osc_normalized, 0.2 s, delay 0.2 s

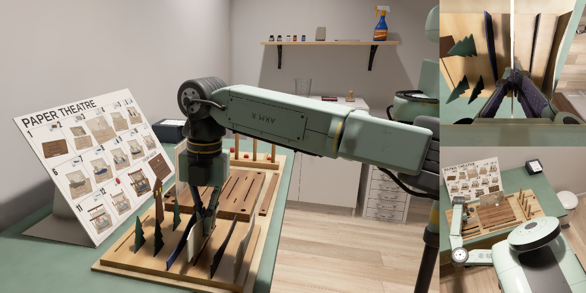R 647 260 888, 1 0 -100, -100 0 -1, 2. Base. Camera 466 799 1229, 26 -92 -31, -96 -27 0

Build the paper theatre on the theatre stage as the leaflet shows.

[0.065, -0.239, 0.061, 0.000, 0.000, 0.000, 1.00, 0.000, 0.000, 0.000]
